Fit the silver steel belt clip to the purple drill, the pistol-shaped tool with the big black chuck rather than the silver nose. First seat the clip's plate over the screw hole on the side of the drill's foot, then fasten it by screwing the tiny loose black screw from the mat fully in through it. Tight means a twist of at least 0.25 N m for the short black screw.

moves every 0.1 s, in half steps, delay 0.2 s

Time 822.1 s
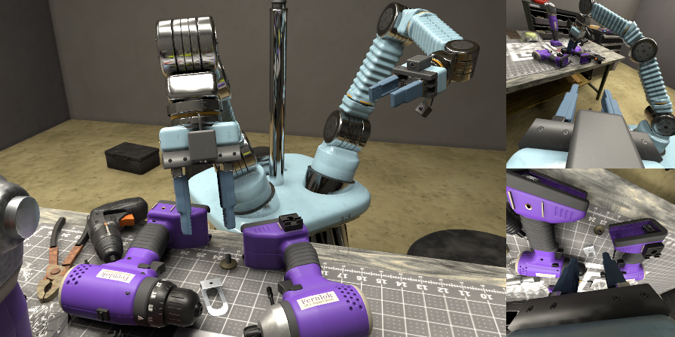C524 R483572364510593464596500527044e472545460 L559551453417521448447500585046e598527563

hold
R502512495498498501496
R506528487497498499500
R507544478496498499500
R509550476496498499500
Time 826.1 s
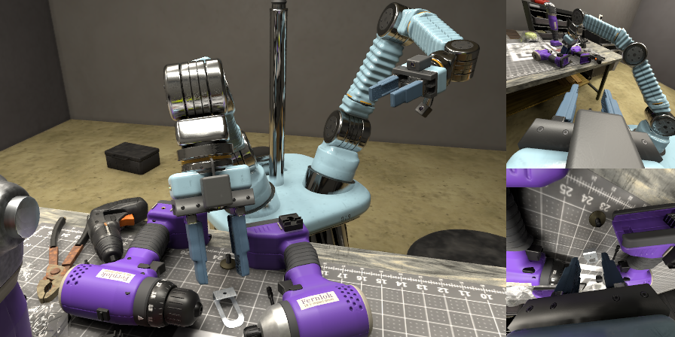C524 R488583354514590459595500532040e473550455 L559551453417521448447500585046e598527563

R504518492
hold
hold
R501494502
R501496502499500498460
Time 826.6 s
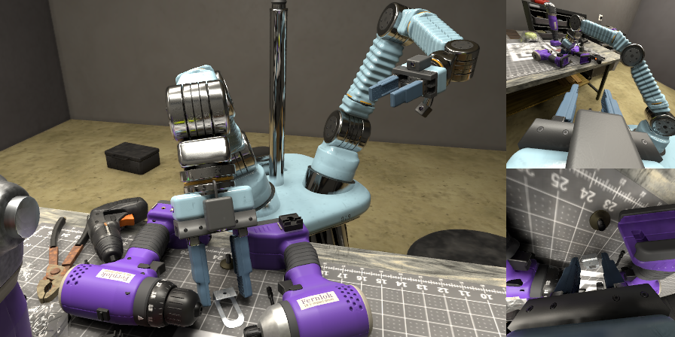C524 R489588351514590459594500533040e474551454 L559551453417521448447500585046e598527563

hold
R501496502500500500500
hold
hold
hold
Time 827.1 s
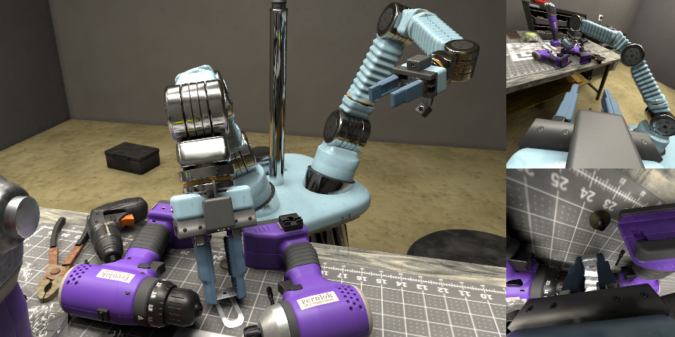C524 R489588351514590459594500533025e473551454 L559551453417521448447500585046e598527563

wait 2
R498478511
R494458521
R491424535
R491404549500496500500
R511394568499486498500
R539402584499474498500
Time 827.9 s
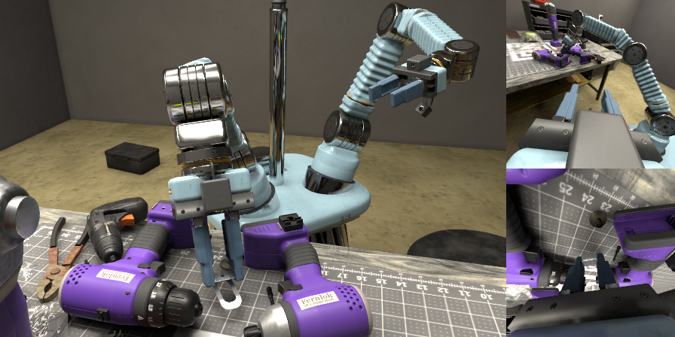C524 R488581354514590458595500533025e473549456 L559551453417521448447500585046e598527563

R572422594499458496500
R593442599498446494500
R602462607497434492500
R603474615497426491500
R594486620497418491500
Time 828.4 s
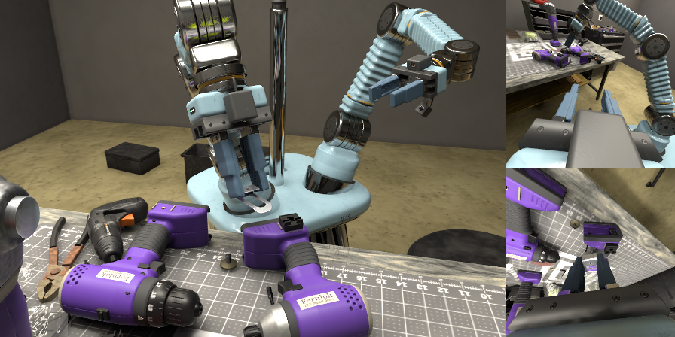C524 R499561373526589462583499555025e470538469 L559551453417521448447500585046e598527563

R588492622497414491500
R579496625496412489500
R572496625498412488500 L498498501
R560496627498412488500 L488500496
R553494625499412490500 L477504487
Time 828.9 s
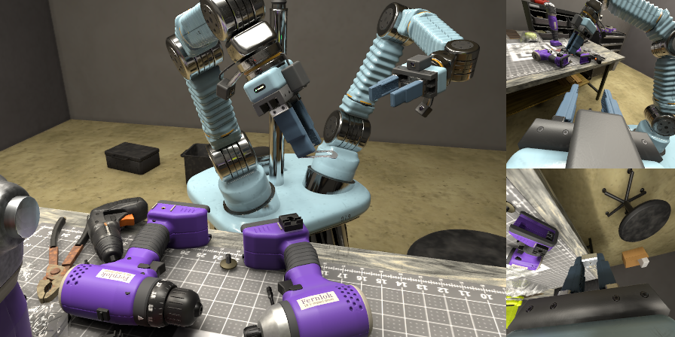C524 R521557402551585486531497595025e465531482 L559551453417521448447500585046e598527563

R543492619501416489500 L460510476
R534492607501424489500 L449512469
R523494581501442491500 L452512472
R515496556501460496500 L466506480500500500500
R508496529499478498500 L480502492
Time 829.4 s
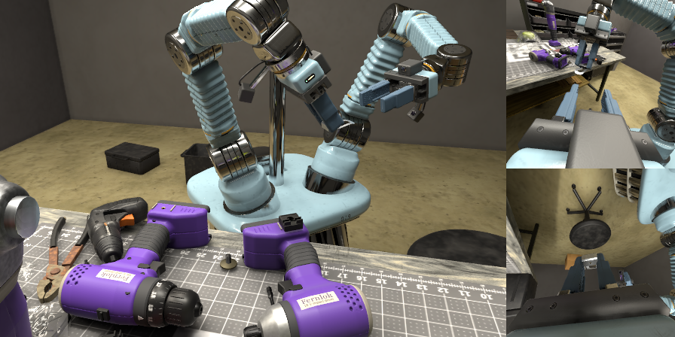C524 R533556433555580526458500591025e465529486 L551553448417521448447500585046e597527557

hold
hold
R501498502
hold
L495498498
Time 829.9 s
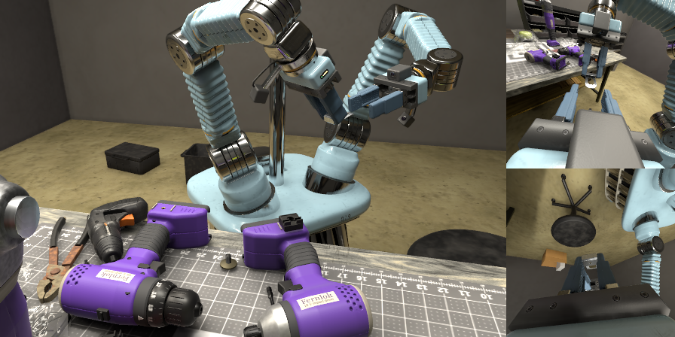C524 R534556438552579533446500584025e465529486 L548554446417521448447500585046e597527556

L485500493
L474504486
L466506480
L464506481
L466504482500498500500
L477502489
